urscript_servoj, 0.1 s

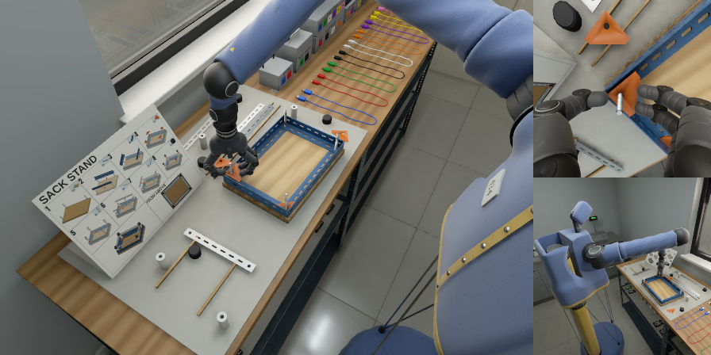R joints 103 36 -127 102 -60 4 -57, 762 -245 68, 0 0 -100, -87 -50 0, 41, tips 0 -32 159, 15 31 160, -15 31 160. Torso joints 802. Base. Camera 369 443 987, 24 -59 -77, -94 -35 -2
servoj([1.7978, 0.6279, -2.2135, 1.7720, -1.0410, 0.0744, -0.9896])
rq_move(187)
set_thumb([0.000, -0.032, 0.159])
set_index([0.015, 0.031, 0.160])
set_middle([-0.015, 0.031, 0.160])
set_torso([0.802])
set_base([0.000, 0.000, 0.0000])

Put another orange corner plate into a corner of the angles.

servoj([1.7967, 0.6255, -2.2112, 1.7662, -1.0426, 0.0781, -0.9852])
rq_move(212)
set_thumb([0.000, -0.030, 0.158])
set_index([0.015, 0.029, 0.160])
set_middle([-0.015, 0.029, 0.160])
set_base([0.000, 0.000, -0.0002])
